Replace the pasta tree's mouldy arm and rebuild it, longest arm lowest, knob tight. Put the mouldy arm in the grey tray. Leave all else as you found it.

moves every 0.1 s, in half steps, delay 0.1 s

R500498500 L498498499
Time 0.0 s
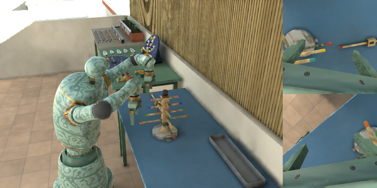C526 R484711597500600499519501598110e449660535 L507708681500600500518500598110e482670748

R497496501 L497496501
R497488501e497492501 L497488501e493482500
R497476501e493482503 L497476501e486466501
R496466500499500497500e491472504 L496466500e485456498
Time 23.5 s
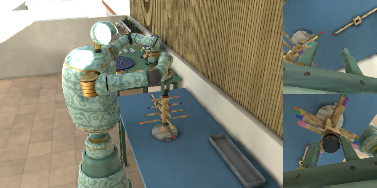C526 R533690641500600500430500428048e510634572 L517679696499600500551500586058e472630753

R500500500498608499500
R500498500501608498500
R498498499499608497500
R499498497499606497500
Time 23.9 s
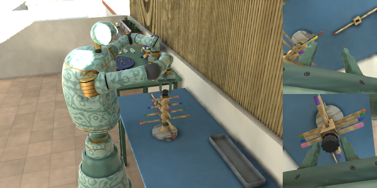C526 R533690641500600500400500501048e509626573 L517679696499600500551500586058e472630753

R498498499499608497500
R498498499498608499500
R498498499500608500500
R500498500499608497500e490476508
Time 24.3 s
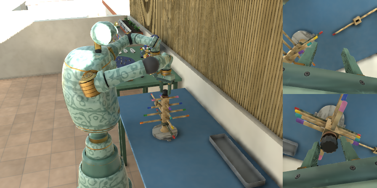C526 R533690641500600499431500572048e507619576 L517679696499600500551500586058e472630753

R498500499499606497500e495488504
R498500499499608497500e498494503
R501498498499606497500e500498500
R500498500499606497500e501502498
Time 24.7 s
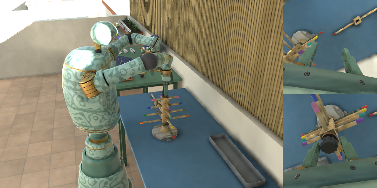C526 R533690641500600500506500600048e506615577 L517679696499600500551500586058e472630753

R498500499499606497500
R498500499499608497500
R499498502499608497500
R497498501498582499500
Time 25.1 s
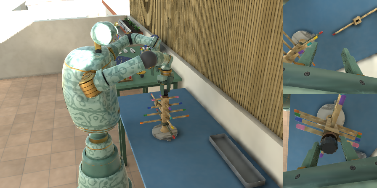C526 R533690641500600500576500565048e504612578 L517679696499600500551500586058e472630753

R498498499500540500500
hold
R501500498500500500500
R500498500500500500460
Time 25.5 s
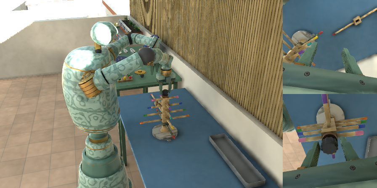C526 R533690641500600500595500532048e503609580 L517679696499600500551500586058e472630753

R497498501500500500460
R498500499500500500460
R503500499500500500490
R503500499500476500490
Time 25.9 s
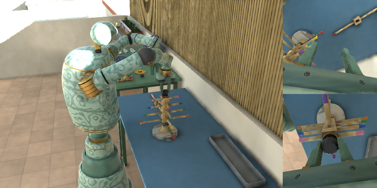C526 R532690641499600500595501532034e503609581 L517679696500600500551500586058e472630753

R502500501502432501490
R502500501502402501500
R502500501502392501500
R502500501502390504500
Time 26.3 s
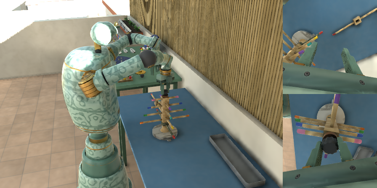C526 R532690641500600500573500568034e505613578 L517679696500600500551500586058e472630753

R502500501502388504500
R502500501501390503500
R503500502501390503500
R503500502501390503500
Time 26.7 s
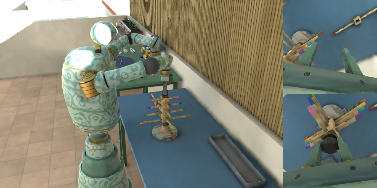C526 R532690641500600500501500600034e508621574 L517679696500600500551500586058e472630753

R502498504501390503500
R502498504502390504500
R502498504502390504500
R501498506502392504500
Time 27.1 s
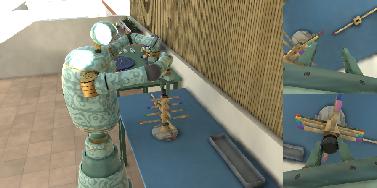C526 R532690640500600499428501570034e510629572 L517679696500600500551500586058e472630753

R501498506502390504500
R501498506502390504500
R500498504502390504500
R499498506501390506500
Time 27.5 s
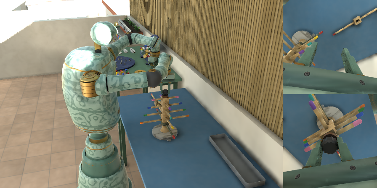C526 R532690640501600499400501497034e511637572 L517679696500600500551500586058e472630753

R499498506501388506500
R499498506501390506500
R497498505500390504500
R497498505500390504500
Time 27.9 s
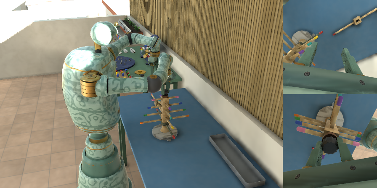C526 R533689640501600500433501426034e510644572 L517679696499600500551500586058e472630753

R497498505500390504500
R497496505500388504500
R497496505498390503500
R498496503499392502500
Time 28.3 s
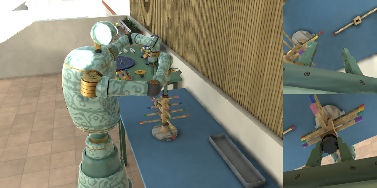C526 R533690640500600500509500400034e510652573 L517679696499600500551500586058e472630753

R498496503499390502500e495516509
R498496503501390503500e498502503
R496496502501390503500e500496500
R497496501501390503500e500498500
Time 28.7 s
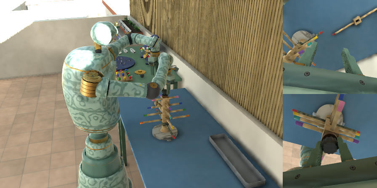C526 R532690640500600500578500437034e509655575 L517679696499600500551500586058e472630753

R497496501501392503500e500504504
R497496501500392504500
R499496502500392504500
R499496502499414502500
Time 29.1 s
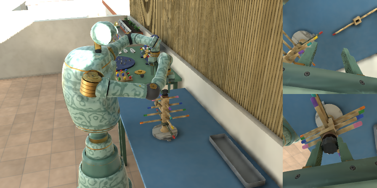C526 R532689640501600500599499513034e508657575 L517679696499600500551500586058e472630753

R499496502499458502500
hold
hold
R500472500
